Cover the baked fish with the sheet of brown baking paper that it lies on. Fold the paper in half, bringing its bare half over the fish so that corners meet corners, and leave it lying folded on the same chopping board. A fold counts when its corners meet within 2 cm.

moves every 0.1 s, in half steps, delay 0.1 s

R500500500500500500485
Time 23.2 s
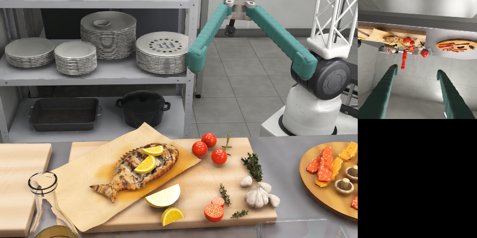C534 R534592436499507400600503499190e612487573

R508504495504490506500
R517508489513474515470
R519512484518464521500
R517514489520462522460
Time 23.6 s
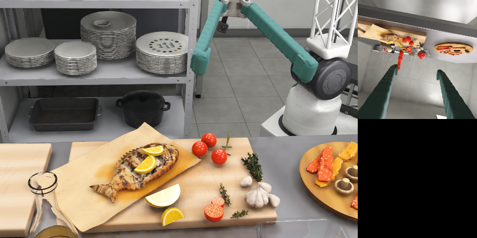C534 R536593435510513401599510512184e610487572

R511514493520464524465
R506514498520466526460
R500514502520466528467
R496512504518468529461
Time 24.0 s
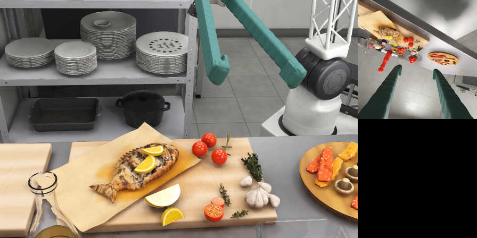C534 R538597433531532411589523540149e602488569

R493514507518468529500
R491514511520470528464
R485514511520470528500
R479512512519472531467
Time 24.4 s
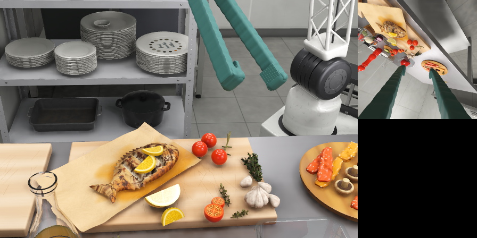C534 R537599435542553426570532563113e597489565

R469514513519472533500
R463512515519474533470
R455514514519476535500
R453514514517476535473
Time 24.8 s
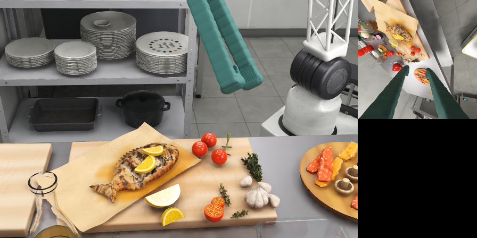C534 R529602438541573445547536581077e593490561

R449514512517476537500
R441514511517476537476
R437512509517478537500
R432514508515480539476
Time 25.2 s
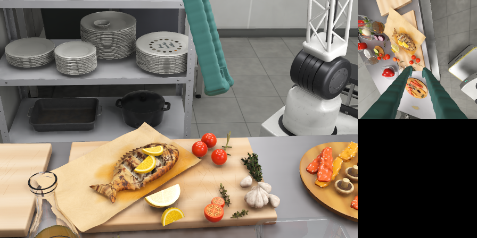C534 R518605441528588462521533592044e591490556

R432512508515480541500
R432510508515482541477
R430510504516484543500
R430508504514484543482
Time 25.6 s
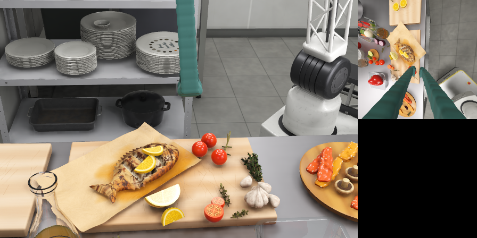C534 R503608442507597475499525597014e592491553

R427512494511484539500
R424522480509486531500
R433538467506492522500
R449552464
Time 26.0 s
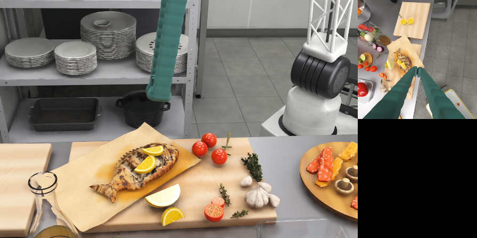C534 R487611440485597483483515597000e593491550

R463560465
R471564468
R482548477
R491522491
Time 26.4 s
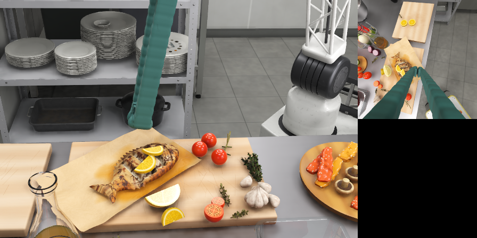C534 R479625432483597484482513598000e585494540

hold
hold
hold
R502502500
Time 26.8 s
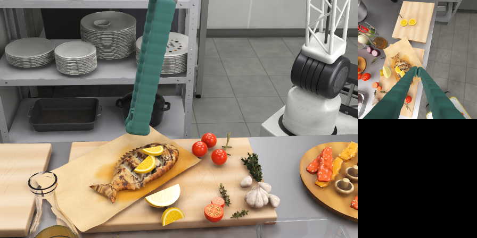C534 R479625432482597483482514597000e585494540

R502506498
R500510496
R500510494
R500510494500498500500
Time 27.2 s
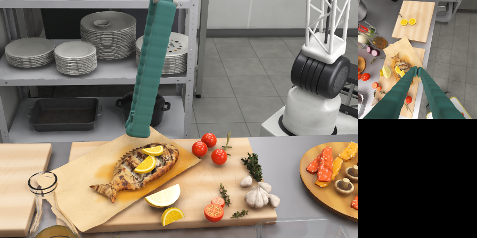C534 R479627431482597483482514597000e584494540

R500510498
R500512500
R500510500
R500510500
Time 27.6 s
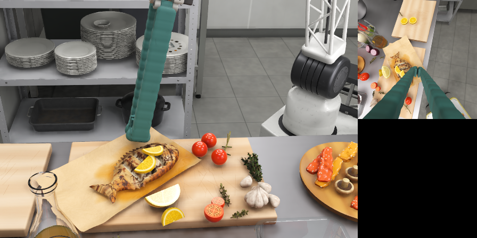C534 R479629431482597483482514597000e584495539

R500510500
R500510500
R500512500
R500512500
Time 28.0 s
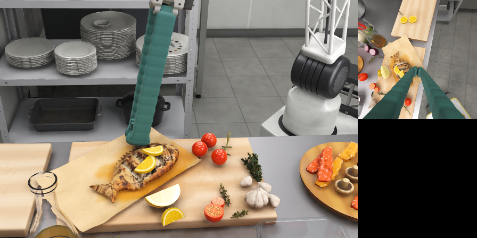C534 R479631431482597483482514597000e584495539

R500512500
R500500500
hold
hold
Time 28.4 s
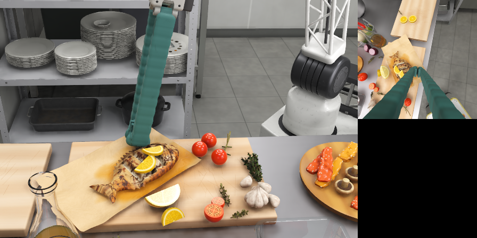C534 R479632431483597483482514597000e583495539

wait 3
R500502500
R502504498500502502510
R502504496500502502509
R501504492500500500517
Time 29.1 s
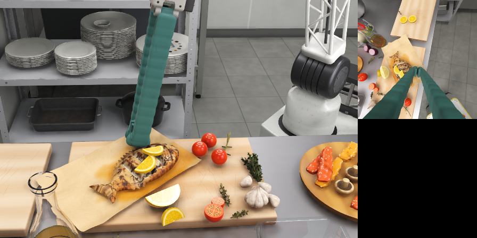C534 R479632431482597483482514597000e584495539

R501502490
R503502488500500500525
R503504488
R501504490502500502523
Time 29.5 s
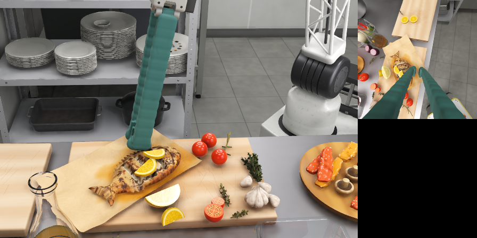C534 R480631429482597483482514597018e583495538

R501504490
R501504490500500500516
R501504490
R501504490
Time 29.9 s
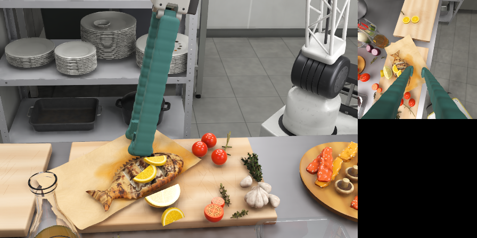C534 R480631426482597484482513597044e583496536

hold
hold
R499482508494502498490
R498464522490500501475
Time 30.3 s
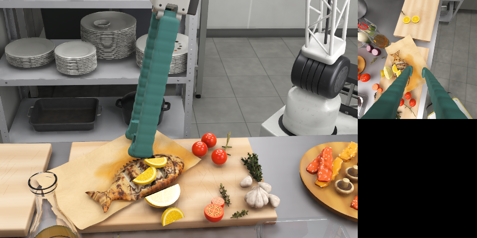C534 R480631426482597484482513598046e583496535

R499460542485486507500
R502476552483468515465
R502486548483462517500
R505494536485462517500
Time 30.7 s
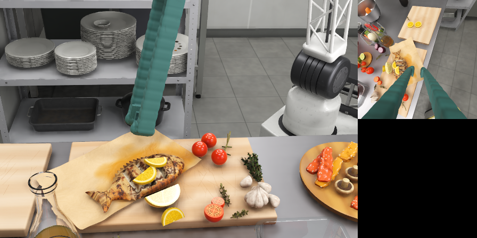C534 R480624435479593470467522592026e591492548

R504498530487464515479
R504494526487464515500
R502498522489466515500
R502498522489468515500
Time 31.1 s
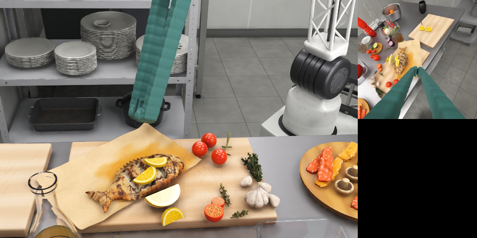C534 R481624441479587455441526577000e599489561

R502498522489468513500
R502498522489468513500
R502500520489468515500
R502500520489468515500
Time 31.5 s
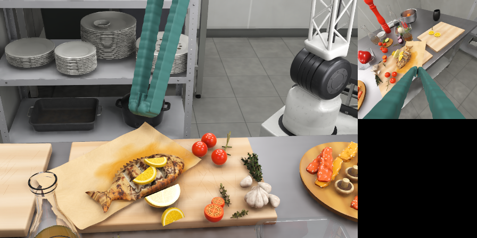C534 R481623445482580442423525559000e602488566

R502502520489468513500
R499506518489466515500
R497508518487464515500
R497510518485464515500
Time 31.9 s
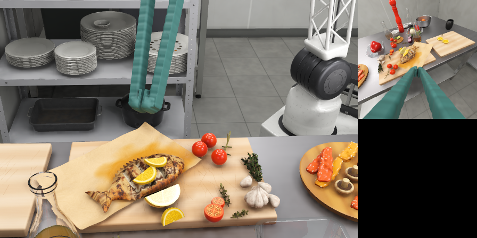C534 R481624449489572432409520536000e599488567

R498516520485460517500
R500522520484456519500
R498530520484454519500
R496546520484456519500
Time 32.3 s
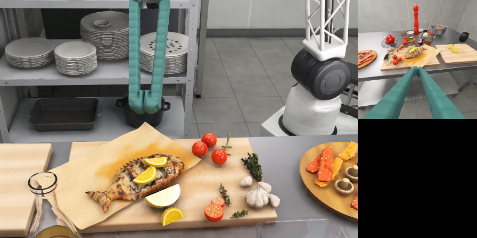C534 R481628454502563422401510505000e585491566

R499556514485462515500
R502556498491478509500
R503546486
R505524490
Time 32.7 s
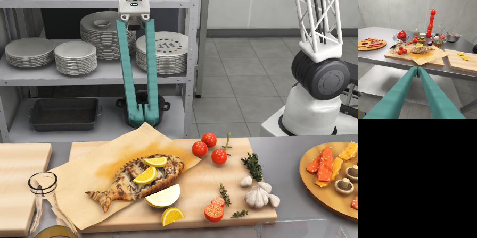C534 R481640455514556419401500483000e562497563

hold
hold
hold
R503500482
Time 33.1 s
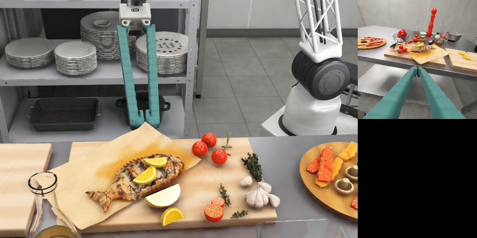C534 R481641454514557419401500483000e562497563

R505498467
R507492463
R506484469
R504476474500498500500
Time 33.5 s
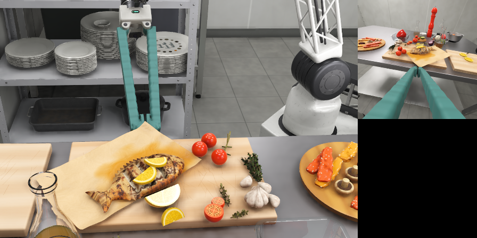C534 R482639448514557419401500483000e563497561

R504468478500492500510
R502466478500480500500
R498470476500470500519
R494478476502466500500
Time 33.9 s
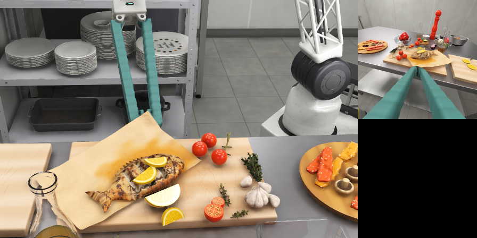C534 R483633443521558422404500473004e562497559

R492482477502464500525
R488490473502466500500
R481498467502470502523
R481498461502476502500
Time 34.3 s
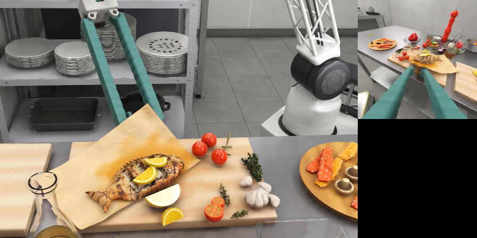C534 R480630438540562432413500450035e547504550

R477500460502482502526
R477502460502486502500
R477502464500488504524
R481500465500490504500
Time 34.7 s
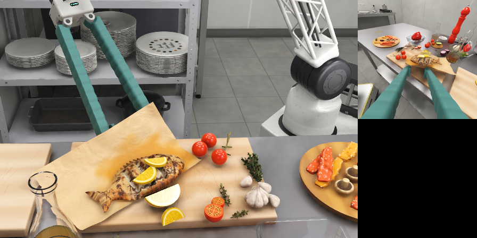C534 R475630429548565441421501438067e536512541

R484500471500492504524
R490500477502494502500
R495502482502496502524
R497504484500498504500
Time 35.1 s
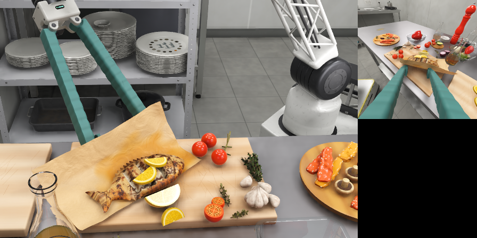C534 R472630424550567446426501433097e530517534

R497500486500498504525
R499500488502498504500
R499504488504498504523
R499502488
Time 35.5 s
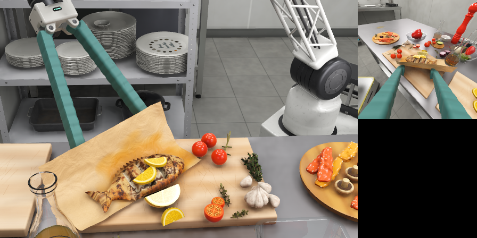C534 R472631421549570448427500432127e530518532

R499504486502498502525
R501504490502498504500
R501504490502498504523
R501502492502500504500
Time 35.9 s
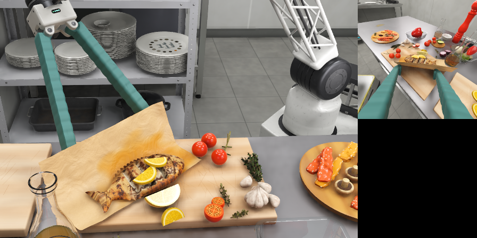C534 R472631418548572450428500430161e530519529

R501506492502500502525
R504502494502500502500
R504504496502500502500
hold
